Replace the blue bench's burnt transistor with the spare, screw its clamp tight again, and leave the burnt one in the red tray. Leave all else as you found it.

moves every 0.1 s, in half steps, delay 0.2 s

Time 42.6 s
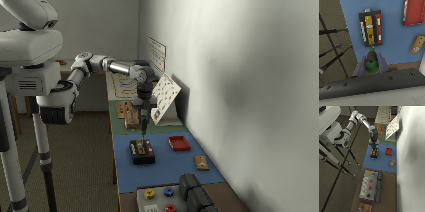C521 R486619507500600500593500536031e409561552

hold
R500500500
R500494502498506498500
R500494498500544498500e504524508
R500496500500586498500
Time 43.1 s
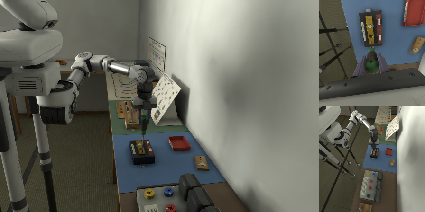C521 R486619507500600500593500536031e409562552

R500500498502608500500
R498500498502612500500
R494500498502612498500e510548510
R496500502500612498500
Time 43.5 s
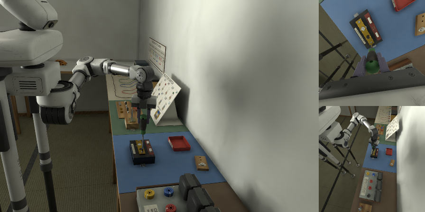C521 R486618507500600500597500475031e411570554

R498500502500612500500e500514504
R498500502502612500500
R496500502502612498500e494498500
R498500504500614498500e492498500
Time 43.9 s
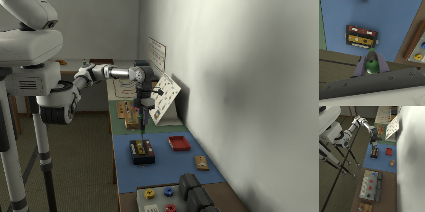C521 R485618507500600500547500412031e412576556

R498500506500614498500e496504500
R498500502502612498500e496498500
R500500502502612498500
R502498504502612500500e498494500
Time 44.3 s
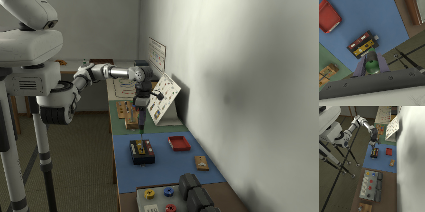C521 R485619507500600499467499406031e410576556

R502500502502612500500e500498500
R500500504502612498500e498494498
R502500504500614498500e500498498
R504498502502612500500e506502500
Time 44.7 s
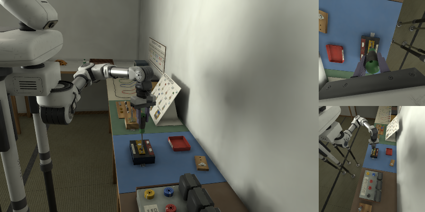C521 R485619508500600500408500460031e410576556

R506500500502612500500e504496500
R502500500502612498500
R502500500502612498500e498496500
R502500498502614498500e504496498
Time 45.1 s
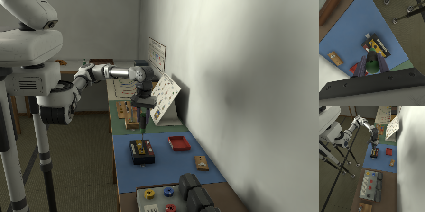C521 R486619508500600500409500540031e411576556

R504498498502614500500e504490498
R504500500500606500500e502494498
R502504500500566500500
R502508500500516500500
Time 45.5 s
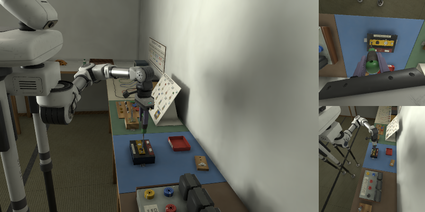C521 R486618508500600500468500595031e411575556

R500508498502458500500
R498504502500414500500
R498504502500392500500
R496504500500386500500
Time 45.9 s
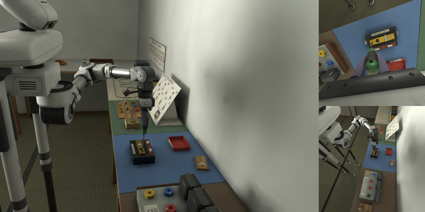C521 R486619508500600500466500594031e411573555

R496504500500384500500e490470492
R498504502498386502500
R498504500498386502500
R494504500498384500500e490474490
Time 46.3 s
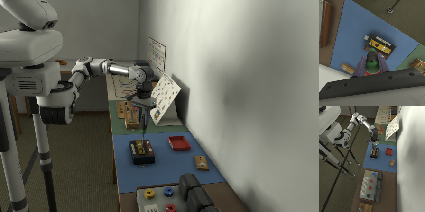C521 R485619508500600500408500539031e408566553

R494504496500386500500e492492498
R498504498498386502500e502512504
R500504496498386502500
R500504496498384502500e502504502
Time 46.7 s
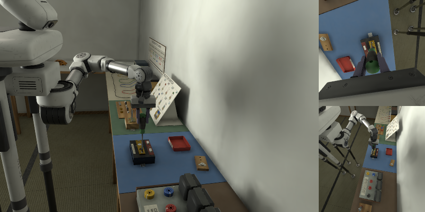C521 R485619508501600500409501459031e407563553

R498504496498384500500e500502500
R500504494498386500500e504510504
R504504494498386502500e502498502
R504504496498386502500e506506502
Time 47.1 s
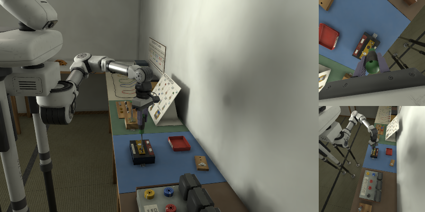C521 R485619507500600500469500405031e407562552

R502504498496386500500e498500500
R504504496498386500500e500506504
R504504496498384500500e502500500
R504504498498384500500e502512504
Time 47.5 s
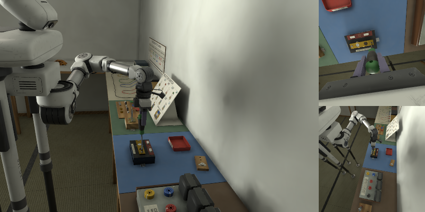C521 R485619507500600500548500412031e408562552

R506504500498386500500e498500502
R506504500498386500500e500494498
R502504500498384498500e500508502
R502504500500392498500e498506502
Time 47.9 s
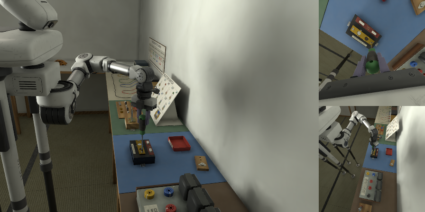C521 R486619507499600500597501476031e409561552

R504504502498432500500
R504504502498474500500
R500504500500494498500
hold
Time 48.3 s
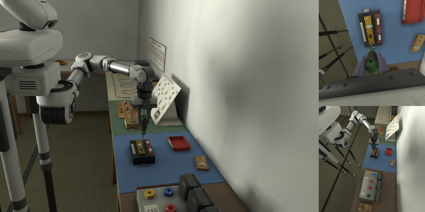C521 R486619507499600499593501536031e409562552

hold
R502500500
R500494500500506498500
R500494498500544498500
